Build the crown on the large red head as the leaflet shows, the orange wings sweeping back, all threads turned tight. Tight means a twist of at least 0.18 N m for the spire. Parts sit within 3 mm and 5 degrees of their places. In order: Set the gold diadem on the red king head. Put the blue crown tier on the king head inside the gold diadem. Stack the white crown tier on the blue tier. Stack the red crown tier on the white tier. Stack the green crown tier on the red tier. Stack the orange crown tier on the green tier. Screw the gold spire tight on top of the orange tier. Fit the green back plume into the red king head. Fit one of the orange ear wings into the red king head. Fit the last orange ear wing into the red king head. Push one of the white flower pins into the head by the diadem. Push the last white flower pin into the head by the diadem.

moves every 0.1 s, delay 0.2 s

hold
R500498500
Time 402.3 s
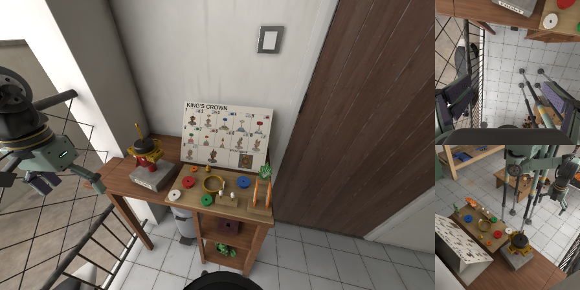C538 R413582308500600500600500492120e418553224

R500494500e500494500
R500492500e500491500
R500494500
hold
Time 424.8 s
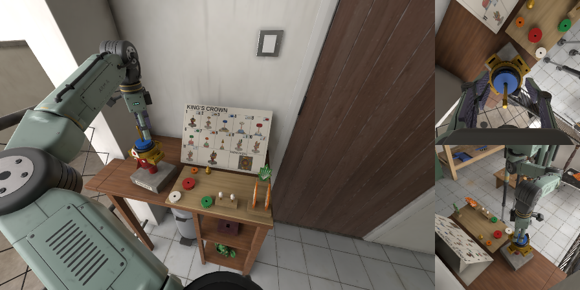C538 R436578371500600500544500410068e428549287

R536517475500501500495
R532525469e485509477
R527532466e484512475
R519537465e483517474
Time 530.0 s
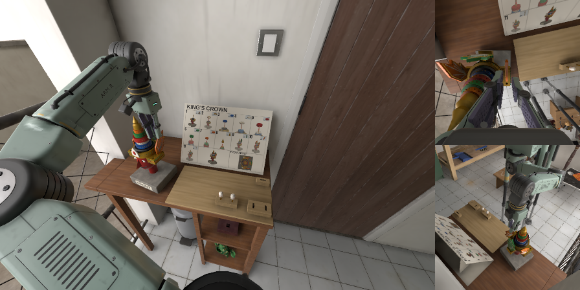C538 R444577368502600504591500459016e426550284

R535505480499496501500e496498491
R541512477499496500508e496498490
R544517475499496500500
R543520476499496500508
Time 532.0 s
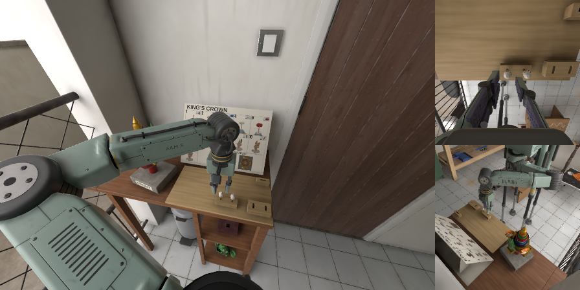C538 R503615334500600500598500478030e426555287

R500505502500499500500
R501510502
R501514502
R500515501
R500513500
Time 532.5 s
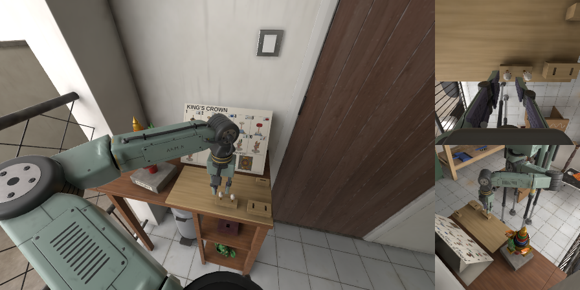C538 R503618335500600500598500479030e426556288

R500508500
R500504500
hold
hold
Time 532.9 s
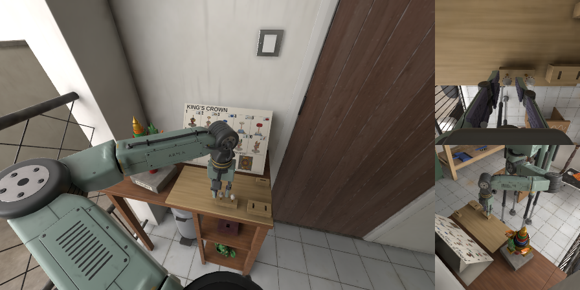C538 R503623335500600500598500479030e425558289

R500500500500500501477
hold
hold
hold
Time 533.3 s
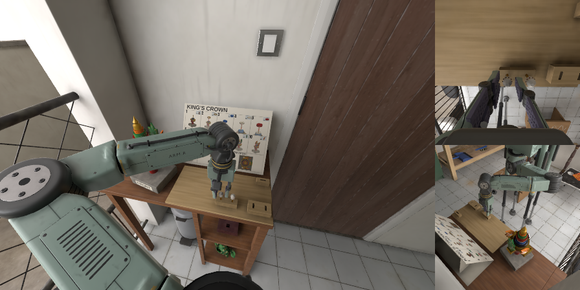C538 R503623335499600500598501479023e426558289

hold
hold
hold
hold
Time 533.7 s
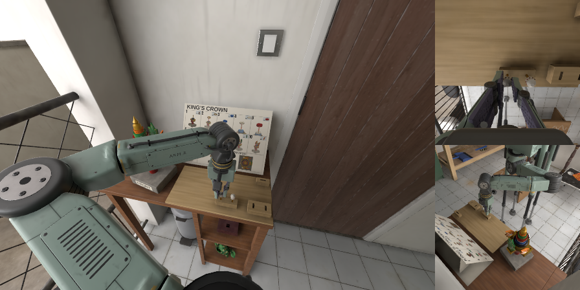C538 R503623335499600500598501479015e426558289

R500495500
R500489500e500493497
R500483500e501489496
R500478500
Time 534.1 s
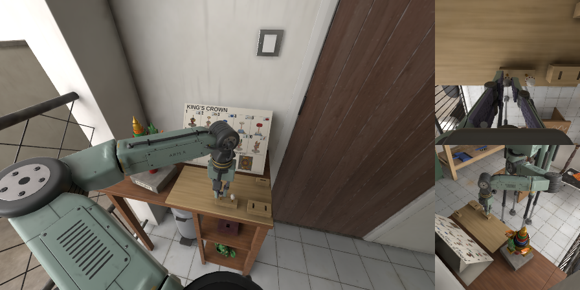C538 R503621335499600500598501479015e426557289

R497471500
R492466501
R482462504
R470461507500499500500e493490478
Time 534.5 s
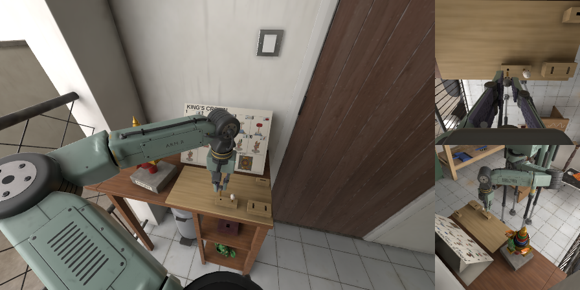C538 R502609335499600500598501479015e426552286

R460465508500498500500e491492474
R454468509500497500500e491495475
R453472510e492498478
R451474511500498501500
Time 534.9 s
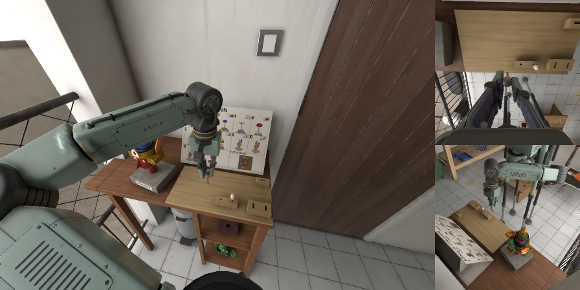C538 R486594339500600500598500481015e423550277

R449475511
R449476511500498501500e497498488
R450477511500498501500e499495490
R452478511500498502500e501494494
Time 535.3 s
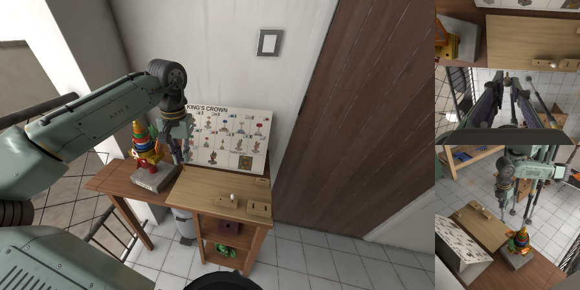C538 R466583343500600500599500483015e420550270

R459482510500498501500e501496498
R466486509e501497500
R476491506500499501500
R485494504
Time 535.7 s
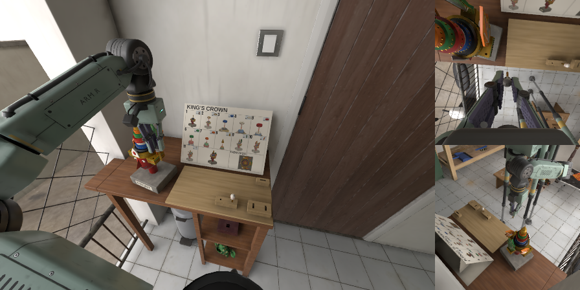C538 R448575347500600500599500486015e421548268

R493497503
R498499501
hold
hold
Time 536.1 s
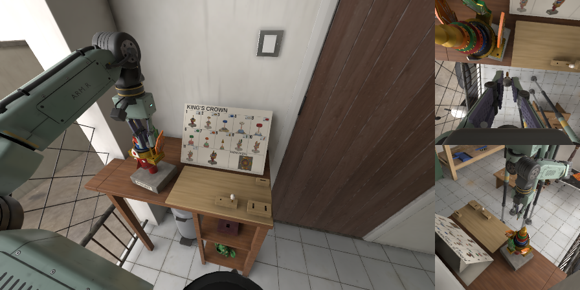C538 R444574348499600500599501486015e421548269

R494499501
R487497502
R478494503500499500500
R471491505e502496500
R462490508500499501500e503496503
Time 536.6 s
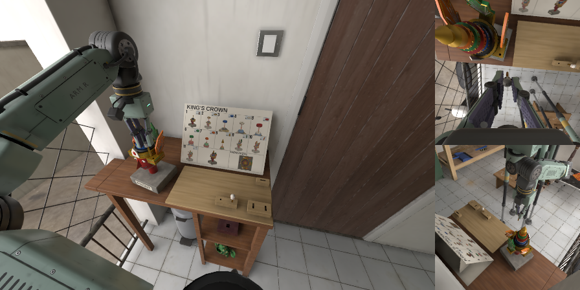C538 R441573349499600500599501486015e421548269

R457490510500498501500e504496507
R458493514e506497513
R463497519501498501500e507498518
R470504525e508502524
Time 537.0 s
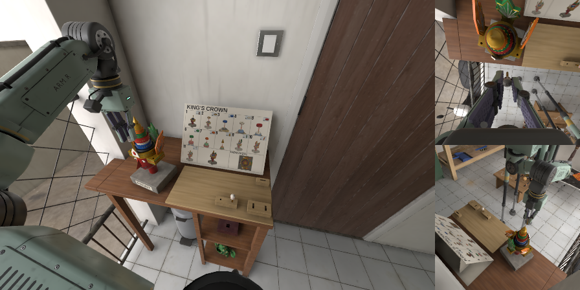C538 R424569352499600500599501489015e423546272

R475511530500498502500e511502529
R483518531
R491523529500498501500
R498525520501499501500
